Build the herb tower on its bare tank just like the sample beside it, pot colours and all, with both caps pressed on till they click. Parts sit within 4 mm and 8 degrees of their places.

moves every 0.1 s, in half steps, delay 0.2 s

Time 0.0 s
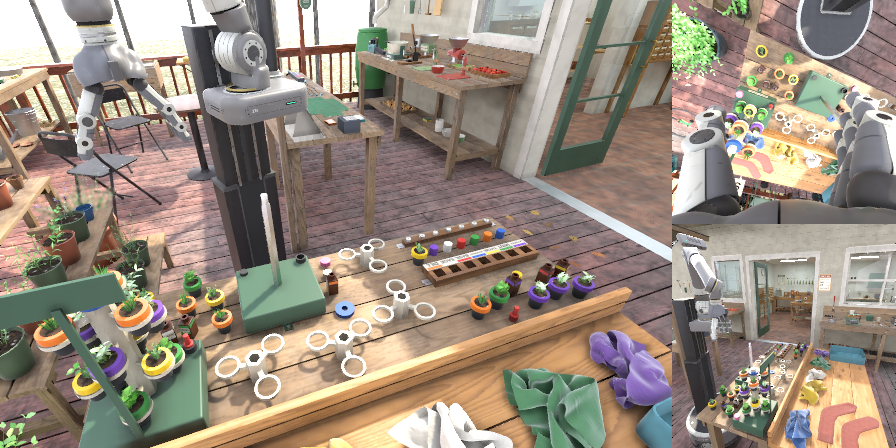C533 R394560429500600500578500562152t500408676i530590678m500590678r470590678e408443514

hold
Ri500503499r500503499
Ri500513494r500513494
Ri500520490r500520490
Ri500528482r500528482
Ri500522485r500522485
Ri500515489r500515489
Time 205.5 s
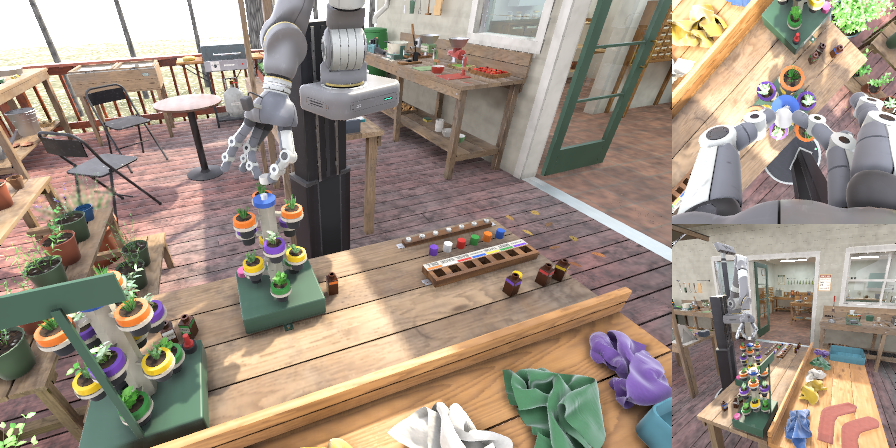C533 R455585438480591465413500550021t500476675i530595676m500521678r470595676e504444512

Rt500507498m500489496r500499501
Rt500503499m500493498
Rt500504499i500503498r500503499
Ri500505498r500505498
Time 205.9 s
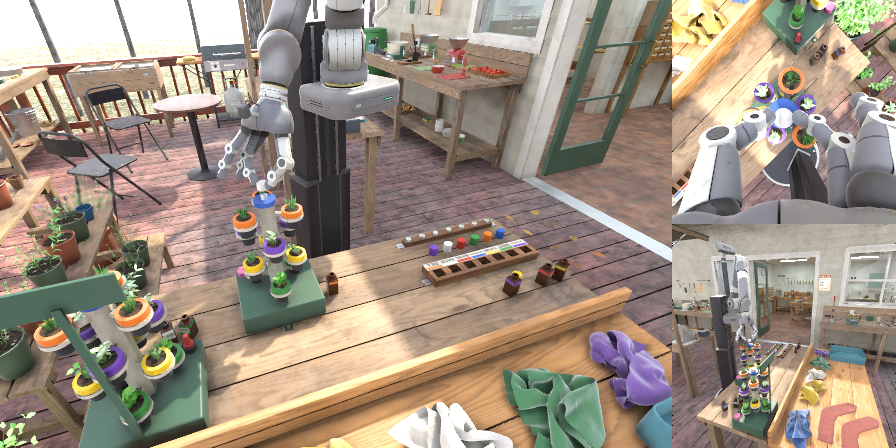C533 R454588438480591465412500548022t500476676i530595676m500521678r470595676e502445509

Ri500506497r500506497
hold
hold
hold
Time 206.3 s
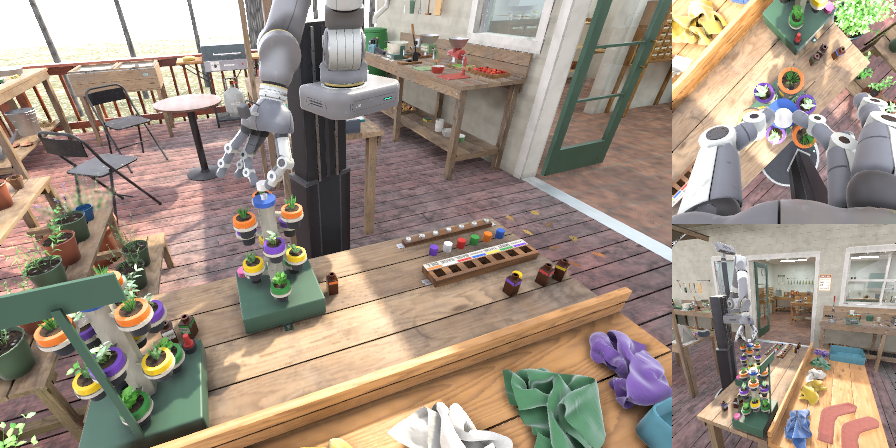C533 R454588437480591464413500548022t500476676i530599674m500521678r470599675e502445509

R500508498500500502500i500502499r500502499
R499518496
R499520496500500502500
R500516498
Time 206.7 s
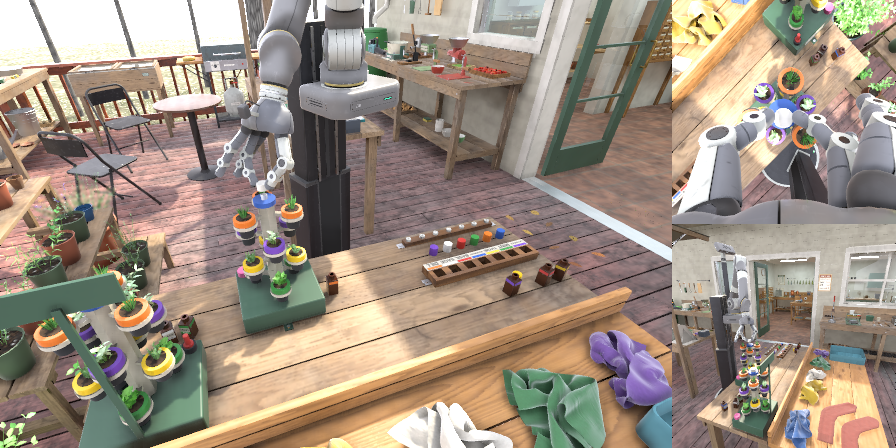C533 R454589437480591464412500548022t500476676i530601673m500521678r470601673e501445509

R500512500
R500510500
R500506500
hold
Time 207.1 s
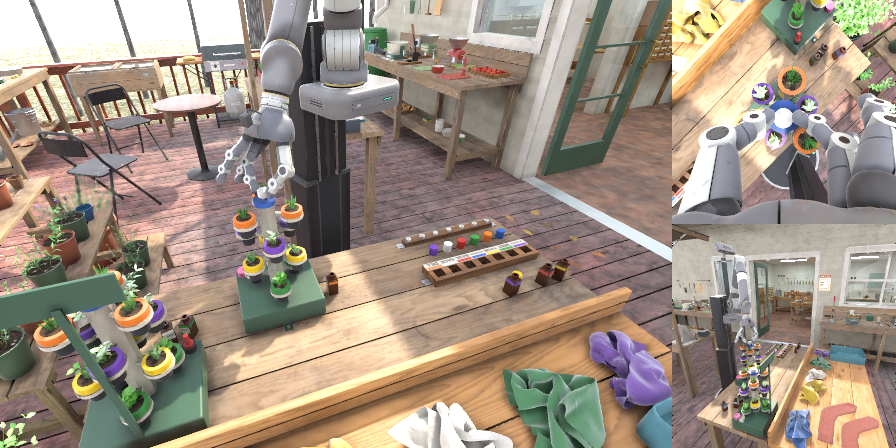C533 R454593437479591464413499548022t500476676i530602673m500521678r470602673e497447507

hold
R500502500t500503499m500495498
R500504500t500501500m500498500
Rt500499500m500501500
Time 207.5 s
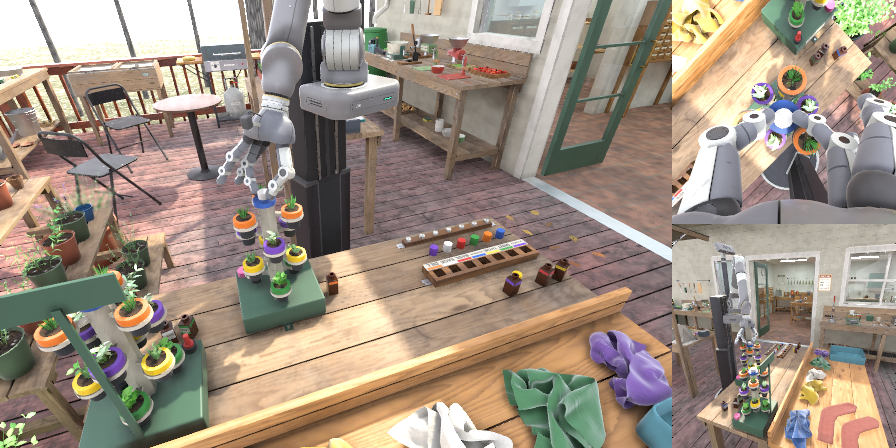C533 R454594437479591464412499548022t500476676i530602673m500521678r470602673e496447506

Rt500498500m500502500
Rt500496500m500503500
Rt500495500m500504500
Ri500511493m500505500r500511493
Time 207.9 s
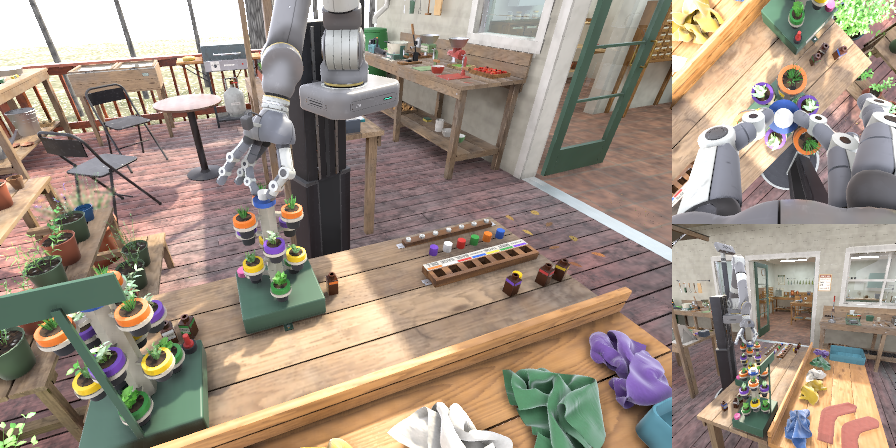C533 R454594437479591464413499548026t500474676i530602673m500523678r470602673e495447506

Ri500515490r500516489
Ri500517488r500516489
R500496500i500513491r500512491
R500486500r500508494
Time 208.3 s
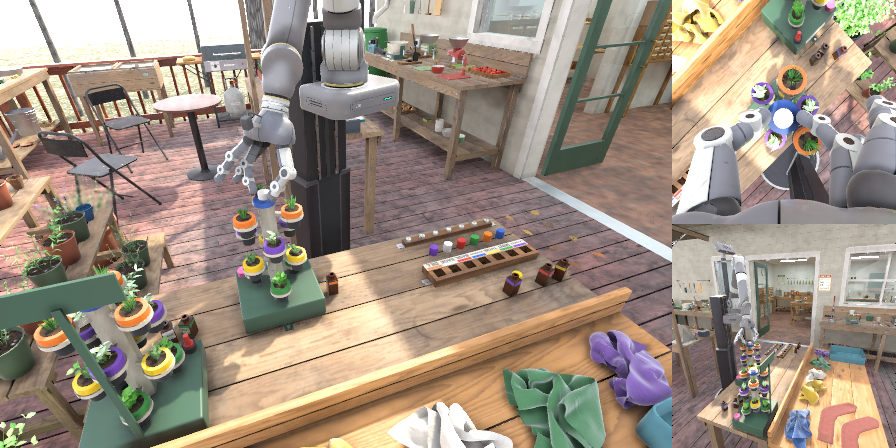C533 R454594437479591464413499548035t500470676i530613666m500528678r470613666e495447506

R500476500t500506500i500505496m500494500r500505495
R502474500
R500480498504500499500
R499488498512500493500t500506500i500501499m500494500
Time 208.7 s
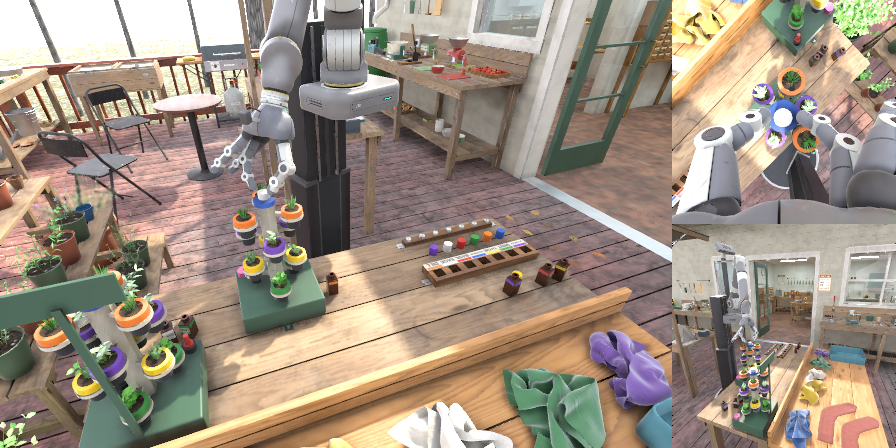C533 R454590437479591464412499548031t500472676i530624658m500526678r470623658e499446507

R499494496517500490500t500506500m500494500e533514475
R497494497519500488500t500506500m500494500
R496496499519500488500t500506500m500494500
R496502499519500488500t500506500m500494500
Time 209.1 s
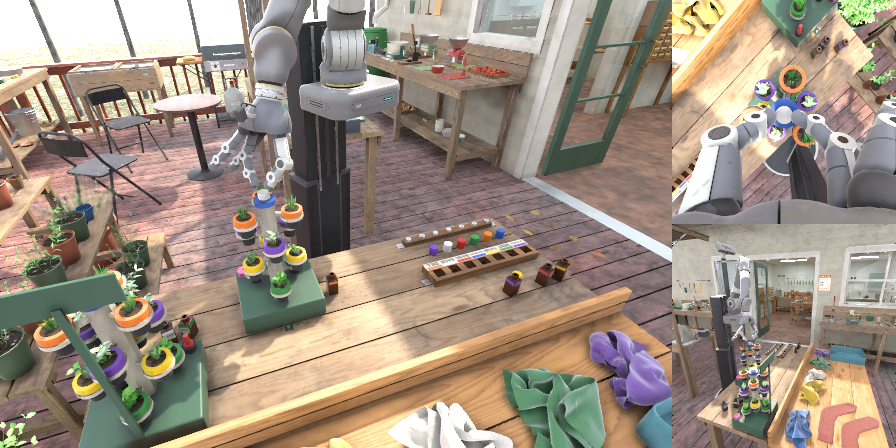C533 R454588436484595473412499548017t500478676i530623658m500519678r470619662e507447505

R497506497519500488500t500506500m500494500
R499506498519500488500t500506500m500494500
R499506498519500490500t500506500m500494500
R499506498519500488500t500506500
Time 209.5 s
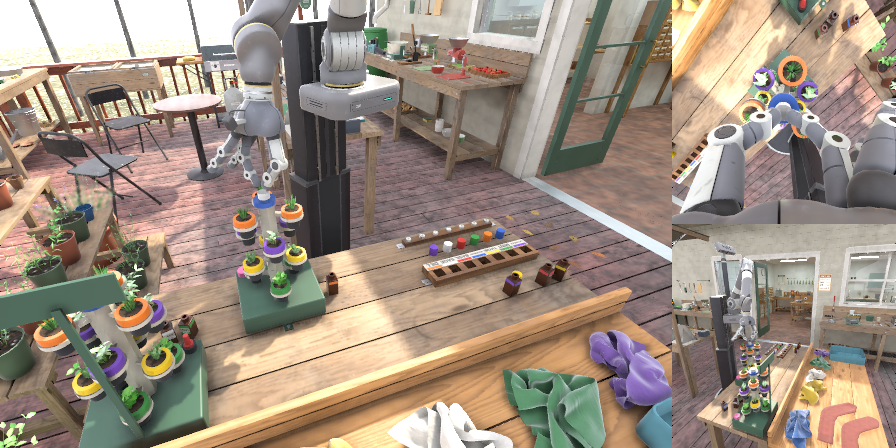C533 R453588436493599487412500548004t500485676i530623659m500512678r470619662e509452498

R499508498515500489500t500504499i500501499m500494498r500505496
R498512500t500504498i500498502m500493497r500501499
R500512500i500497502
R501516502t500507497i500497502m500489495r500499501
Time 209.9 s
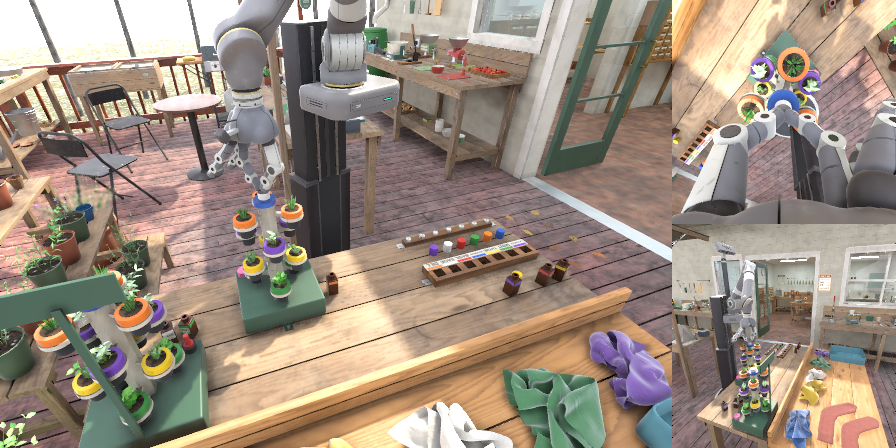C533 R453590436500600500413500549000t500489676i530622659m500509679r470620661e508457490

R502520500t500510496i500495504m500484493r500497502
R500526500502500500500t500511496i500496503m500484493r500495503
R500526502i500496503r500493505
Ri500497502r500492505
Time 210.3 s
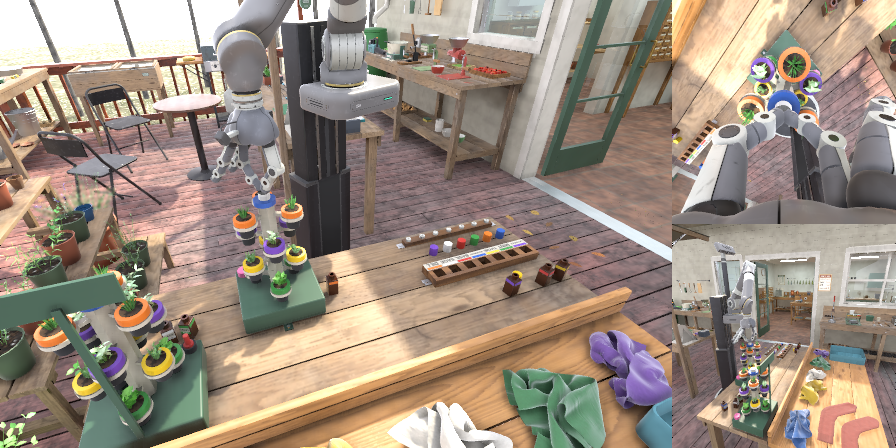C533 R453591436500600499413501549000t500489675i530614666m500507677r470616664e508458488

Ri500498501r500492505
Rr500492505
Ri500501499r500492505
R498516501r500493504
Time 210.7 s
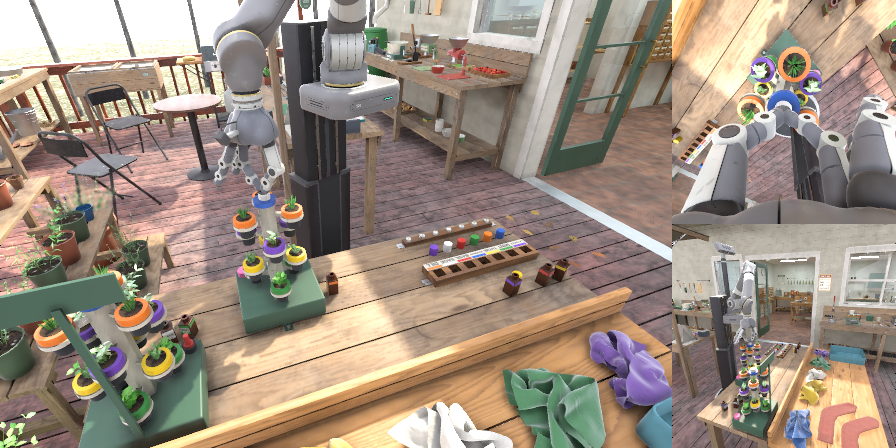C533 R453591436501600499413501548000t500489675i530606672m500507677r470607670e507458488

R498498501
R500472500t500507497i500506496m500488495r500499500
R502444500t500491500i500514490m500506499r500510494
R501428502t500475501i500520485m500528501r500520487
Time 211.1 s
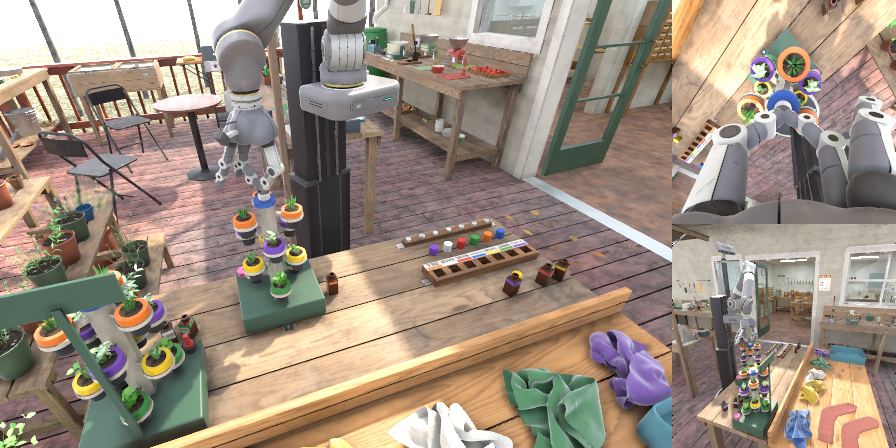C533 R453590436501600500413500548000t500490676i530603673m500508678r470599675e508458489

R500426502t500469501m500535501r500520486
R499428498t500470500m500532501r500515489
R500436498t500480499i500508493r500509492
R502456500i500505496r500505496
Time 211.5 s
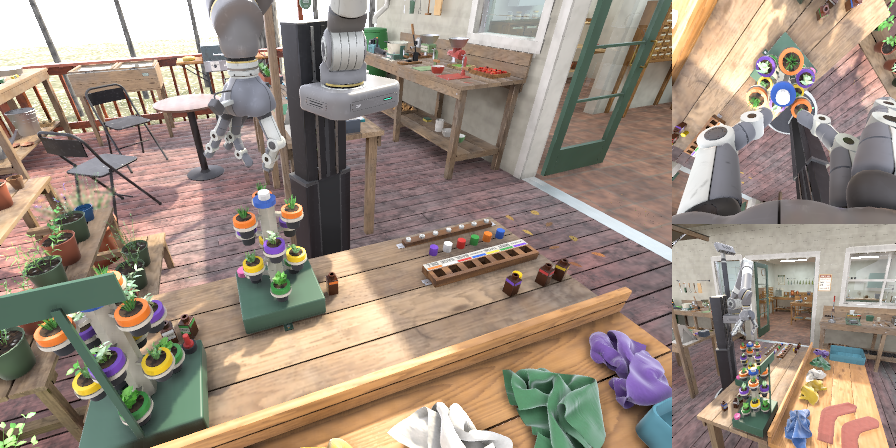C533 R453574436500600500413500548043t500467677i530619662m500534679r470618663e509452497

R500486500
R500508500r500503497
Rr500502498
hold
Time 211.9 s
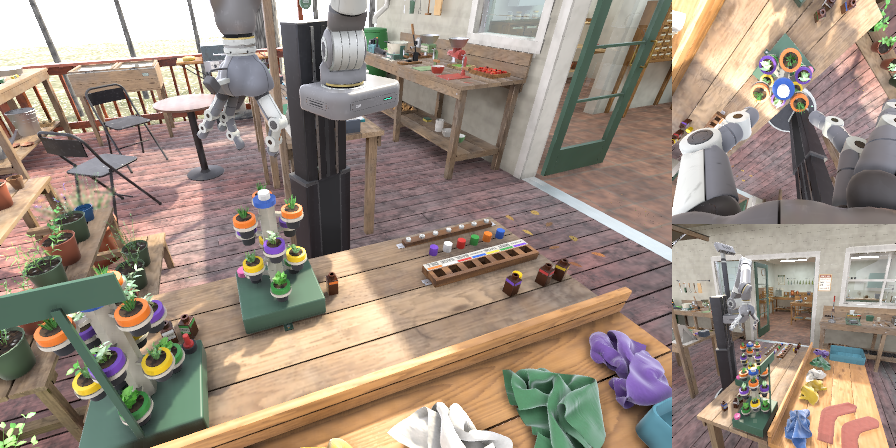C533 R453567436500600500413500549070t500453676i530624657m500546679r470624658e509449502

hold
hold
Rr500503497
hold
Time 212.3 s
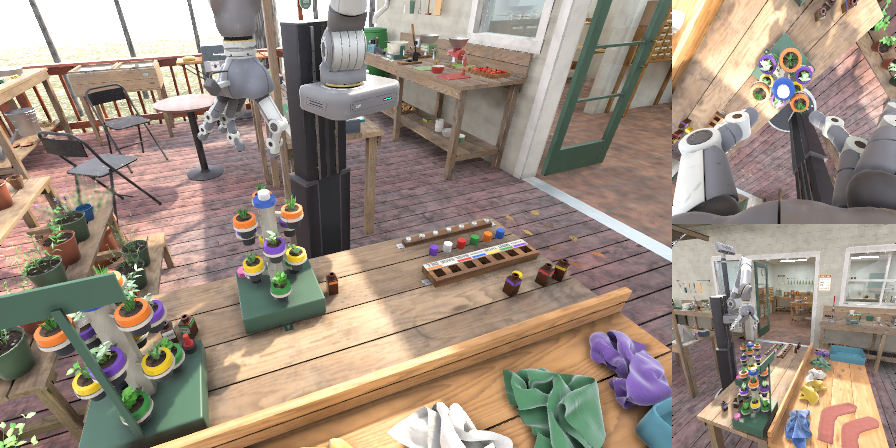C533 R453567436500600500413500548070t500452676i530625657m500546679r470623659e509449502

hold
hold
hold
hold
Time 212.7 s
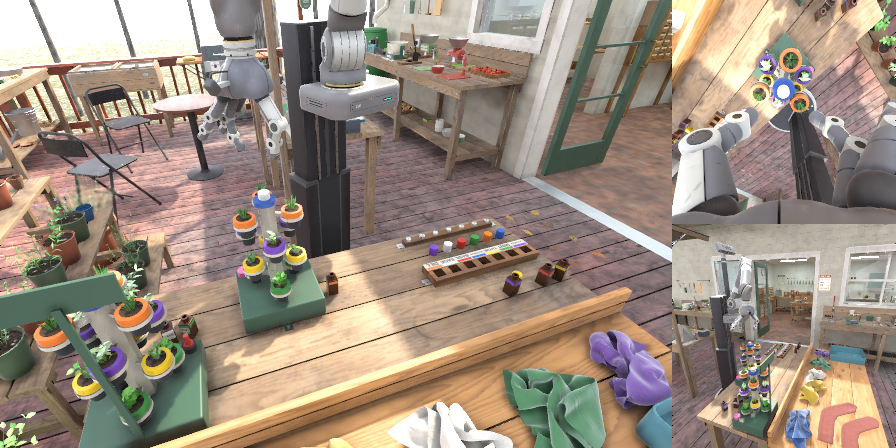C533 R453567436500600500413500548070t500452676i530625657m500546679r470623659e509449502

hold
hold
hold
hold
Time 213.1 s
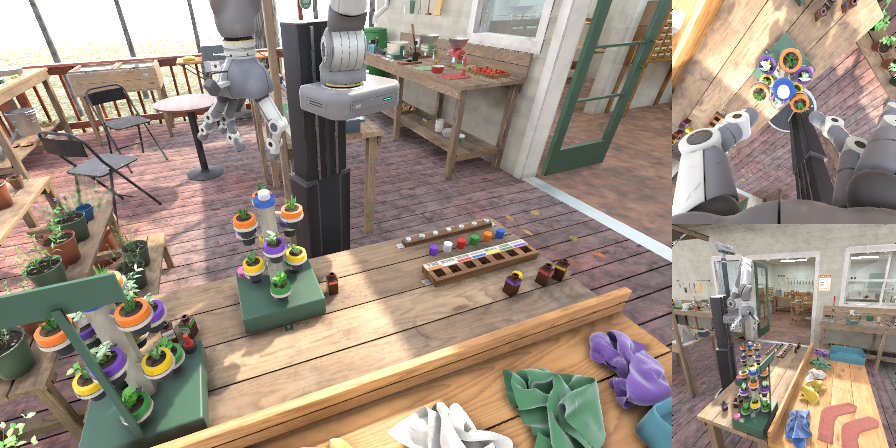C533 R453567436500600500413500548070t500452676i530625657m500546679r470623659e509449502

done
